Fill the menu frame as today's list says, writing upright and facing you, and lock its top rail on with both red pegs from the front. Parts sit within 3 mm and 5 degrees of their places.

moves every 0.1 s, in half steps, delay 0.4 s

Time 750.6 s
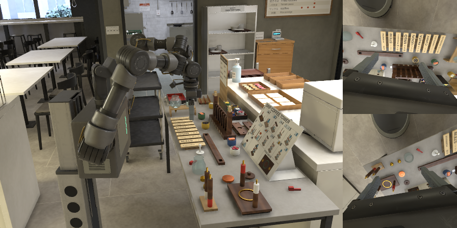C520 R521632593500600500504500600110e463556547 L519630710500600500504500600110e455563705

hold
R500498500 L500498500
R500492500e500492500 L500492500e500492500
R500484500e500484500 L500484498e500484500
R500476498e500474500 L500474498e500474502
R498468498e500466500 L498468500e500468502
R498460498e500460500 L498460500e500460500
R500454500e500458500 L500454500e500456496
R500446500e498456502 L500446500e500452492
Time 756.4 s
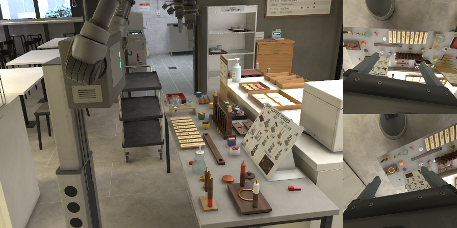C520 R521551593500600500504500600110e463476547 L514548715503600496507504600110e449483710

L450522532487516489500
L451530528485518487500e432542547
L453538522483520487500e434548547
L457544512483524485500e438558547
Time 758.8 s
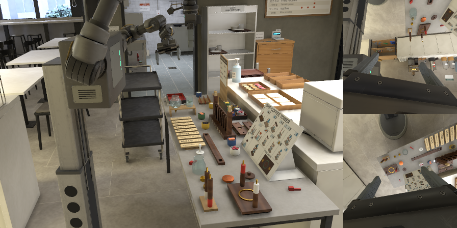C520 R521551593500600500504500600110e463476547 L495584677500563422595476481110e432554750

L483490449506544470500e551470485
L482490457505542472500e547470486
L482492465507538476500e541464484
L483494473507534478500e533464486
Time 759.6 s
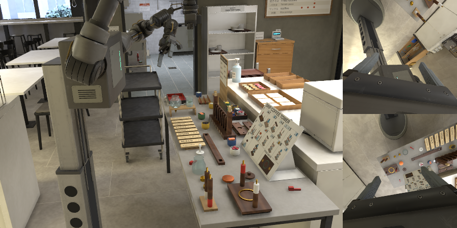C520 R521551593500600500504500600110e463476547 L490580655481572433547447429110e456547745

L490498494505516490500e510478491
L492498496504512492500e508484492
L494498496502508494500e504488494
hold
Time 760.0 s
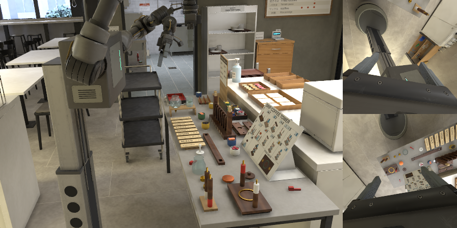C520 R521551593500600500504500600110e463476547 L487579651479578441526446420110e461540742

L500500500500502500500
L500500500
hold
hold
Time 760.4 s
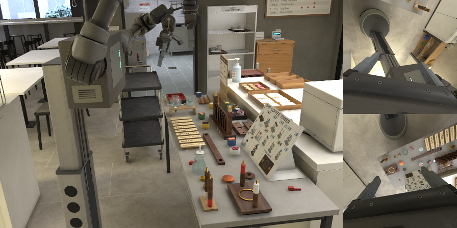C520 R521551593500600500504500600110e463476547 L486579650478580444517447417110e463537741

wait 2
B500500496
B500500488
B500500479
B500500470
R500500494 B500500463
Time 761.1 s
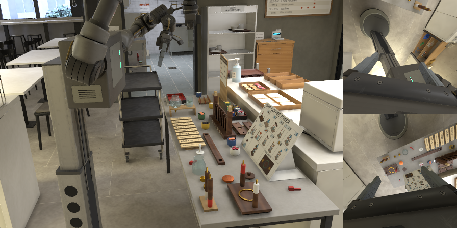C520 R521551593500600500504500600110e463476547 L486579650477580444517447417110e463537741

R500500494 B500500455
B500500448
L500500498 B500500441
B500500435
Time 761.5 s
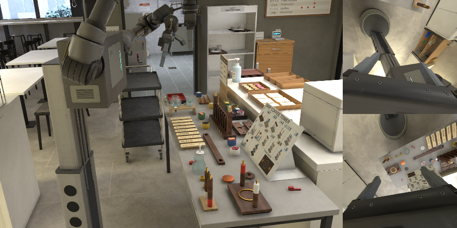C520 R520551587500600500510500600110e461476544 L489579646474580446512447416110e471537737

B500500429
L500498496 B500500425
R498500496 B500500422
B500500419
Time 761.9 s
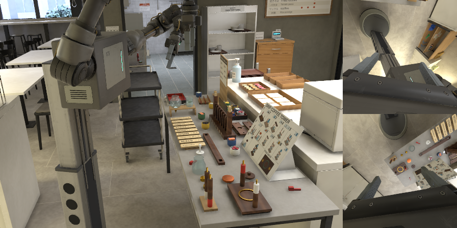C520 R518551570500600500525500597110e453475536 L496579633467580450499447415110e492537726

L498500500500502498500 B500500417
L498500500 B500500416
B500500415
B500500418
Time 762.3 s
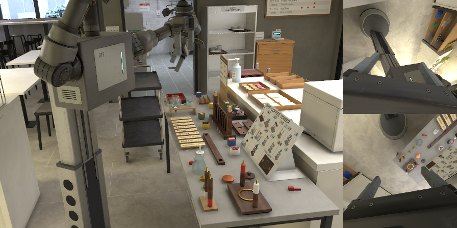C520 R511551545500600500545500589110e439475527 L503579612456580459481447418110e520536704

B500500419
B500500421
B500500424
B500500428
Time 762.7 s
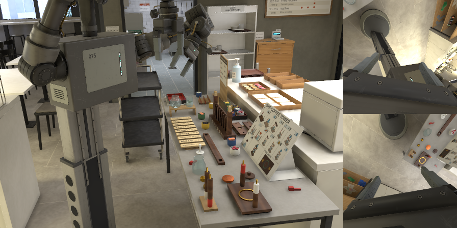C520 R496551521500600500566500575110e422475521 L505579587448580471460447425110e544536672

B500500435
B500500440
B500500445
L500500502500498500500 B500500452
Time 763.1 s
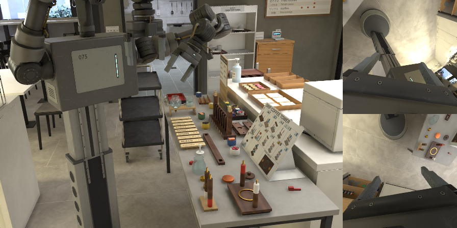C520 R477551501500600500582500557110e405475519 L501579564442580484443447437110e559536637

B500500460
B500500469
R502500502 L502498504 B500500477
B500500485
